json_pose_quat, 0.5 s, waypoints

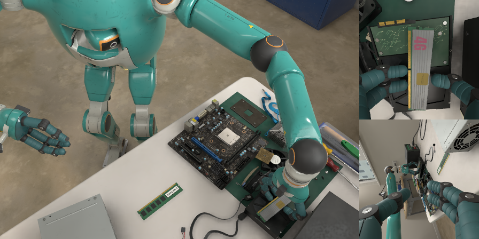R 533 25 192, 17 94 -30, -5 -30 -95, 26, tips 0 -22 146, 12 21 147, -12 21 147. L 564 562 28, 1 -1 -100, 76 65 0, 32, tips 0 25 130, 12 -24 130, -12 -24 130. Camera 930 336 835, -61 -5 -79, -9 100 0
{"right": {"position": [0.533, 0.025, 0.192], "rotation": [0.588, -0.804, 0.069, -0.055], "gripper": 0.026, "thumb": [0.000, -0.022, 0.146], "index": [0.012, 0.021, 0.147], "middle": [-0.012, 0.021, 0.147]}, "left": {"position": [0.564, 0.562, 0.028], "rotation": [0.004, 0.417, 0.909, -0.003], "gripper": 0.032, "thumb": [0.000, 0.025, 0.130], "index": [0.012, -0.024, 0.130], "middle": [-0.012, -0.024, 0.130]}}

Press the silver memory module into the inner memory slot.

{"left": {"position": [0.564, 0.562, 0.025], "gripper": 0.024, "thumb": [0.000, 0.023, 0.128], "index": [0.012, -0.019, 0.131], "middle": [-0.012, -0.019, 0.130]}}
